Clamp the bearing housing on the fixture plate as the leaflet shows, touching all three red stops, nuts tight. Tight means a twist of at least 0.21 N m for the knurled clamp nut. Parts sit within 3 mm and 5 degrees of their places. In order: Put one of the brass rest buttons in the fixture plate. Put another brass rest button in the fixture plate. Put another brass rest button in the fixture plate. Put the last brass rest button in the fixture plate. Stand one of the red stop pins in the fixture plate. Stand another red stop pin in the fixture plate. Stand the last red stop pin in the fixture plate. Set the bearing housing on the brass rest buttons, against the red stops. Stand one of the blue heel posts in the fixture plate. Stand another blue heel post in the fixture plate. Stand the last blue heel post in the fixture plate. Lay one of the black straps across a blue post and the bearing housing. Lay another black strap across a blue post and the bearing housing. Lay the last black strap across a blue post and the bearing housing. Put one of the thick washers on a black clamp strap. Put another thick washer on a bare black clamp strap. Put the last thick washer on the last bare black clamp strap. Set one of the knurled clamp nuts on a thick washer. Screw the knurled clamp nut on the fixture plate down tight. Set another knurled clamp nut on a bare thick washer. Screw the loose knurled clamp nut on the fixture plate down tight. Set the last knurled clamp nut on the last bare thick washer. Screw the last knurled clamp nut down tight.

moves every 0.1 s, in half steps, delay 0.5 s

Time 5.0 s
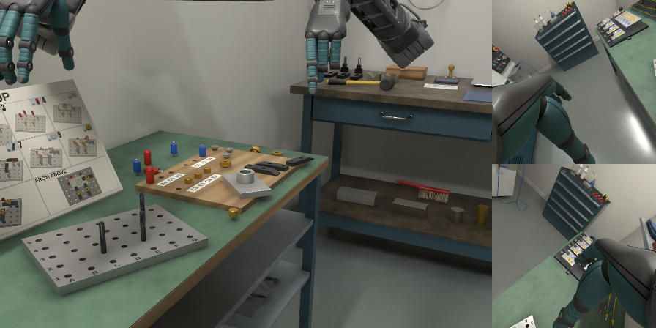C519 R433526426500600500478500403096t515488623i521606624m504606625r487607622e398518521 L532536465500600500523500597072t515512623i515395624m506457575r490460566e595526548

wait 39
B499500500
B493502495
B480506484
B464509472
B452511463
B447511460
B451509462
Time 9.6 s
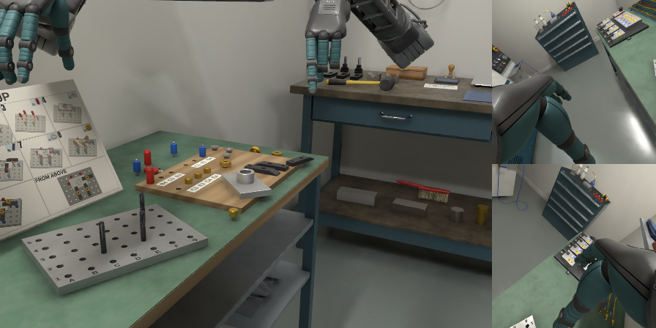C519 R433526426500600500478500403096t515488623i521606624m504606625r487607622e398518521 L532536465500600500523500597072t515512623i515395624m506457575r490460566e595526548

B461505470
B477502482
hold
hold
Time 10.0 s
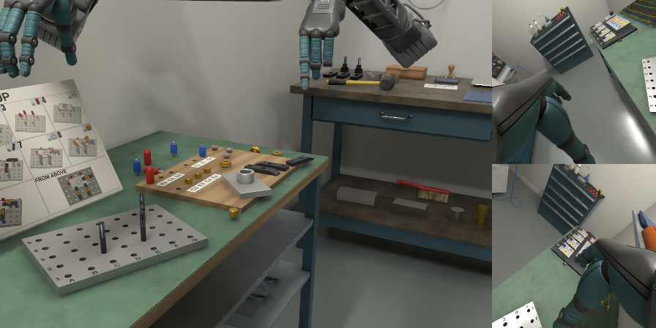C519 R429526441500600500471500404096t515488623i521606624m504606625r487607622e400518539 L530536474500600500530500595072t515512623i515395624m506457575r490460566e599526552

hold
hold
hold
hold
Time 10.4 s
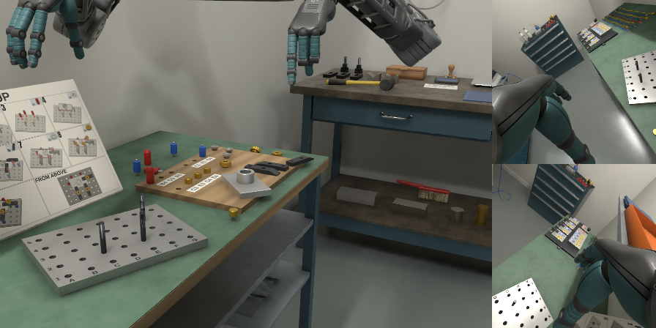C519 R424526463500600500463500407096t515488623i521606624m504606625r487607622e403518562 L527536486500600500539500592072t515512623i515395624m506457575r490460566e603526558

hold
hold
hold
hold
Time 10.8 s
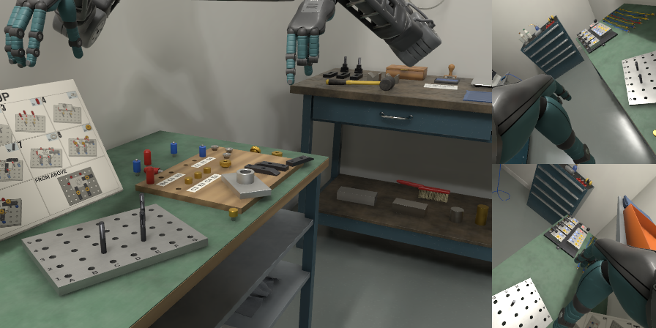C519 R423526462500600500463500407096t515488623i521606624m504606625r487607622e403518561 L527536485500600500539500592072t515512623i515395624m506457575r490460566e602526557

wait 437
L498520501t500490502i500516502
L497542503t500488502i500517502
L488568510500502500500t500488501i500515501
L479586514t500490500i500511500
L468598520500504500500t500491500i500511500
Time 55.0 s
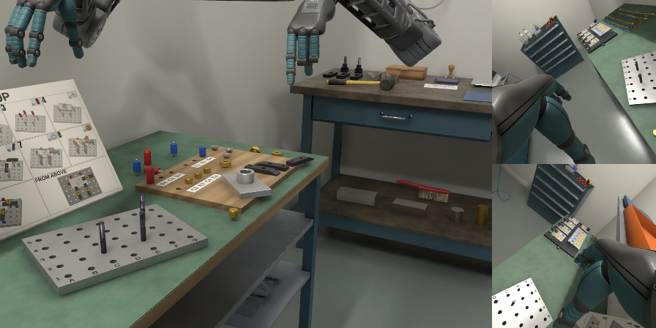C519 R424526462500600500463500407096t515488623i521606624m504606625r487607622e403518561 L527536485500600500539500592072t515512623i515395624m506457575r490460566e603526557

L457600525500504500500t500490500i500511500
L450598529500504500500t500490500i500511500
L447594532500504500500t500491500i500505500
L445592535500506500500t500492500i500505500
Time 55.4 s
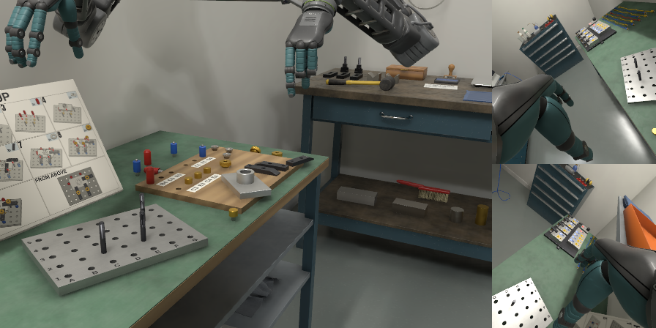C519 R424526462500600500463500407096t515488623i521606624m504606625r487607622e403518561 L526543486500600500539500592052t515501625i515411626m506457575r490460566e602527562

L444590535t500491500
L442588536500504500500t500498499i500508499m500500499
L442586536500504500500t501485496i502519495m500500497r500500498
L452586528500504500500t500495499i500505499m500499500r500500499
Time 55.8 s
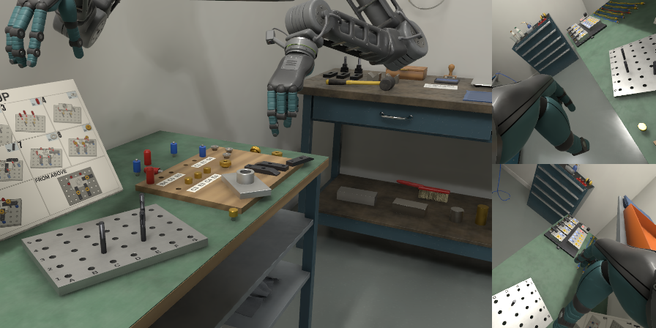C519 R424526462500600500463500407096t515488623i521606624m504606625r487607622e403518561 L516566491500600500541500591031t515488625i515426626m506457574r490460566e596533570

L465584523t499499501i499494501m500500501r500500501
L481568512r500500501
L492546507
L498524501t500501500
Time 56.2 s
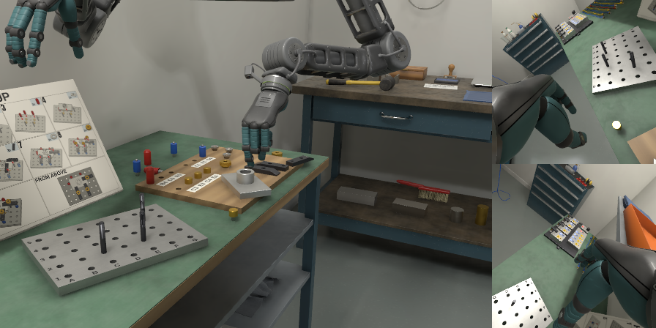C519 R424526462500600500463500407096t515488623i521606624m504606625r487607622e403518561 L506583498500600500544500590022t515480625i515430626m506457574r490460566e590537574

Li500499500
hold
hold
hold
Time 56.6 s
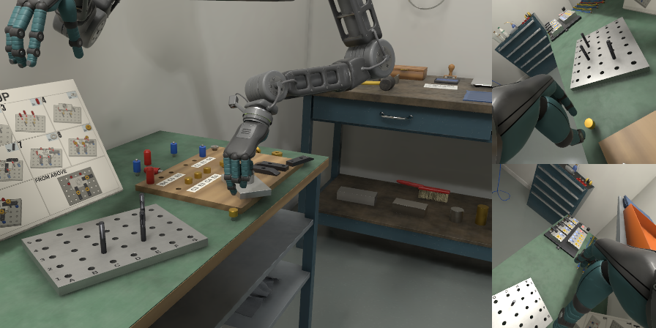C519 R423526462500600500463500407096t515488623i521606624m504606625r487607622e403518561 L498599503500600500545500589017t515477625i515432625m506457574r490460566e582541578

hold
L496508495
L491520492498500501500
L489530491
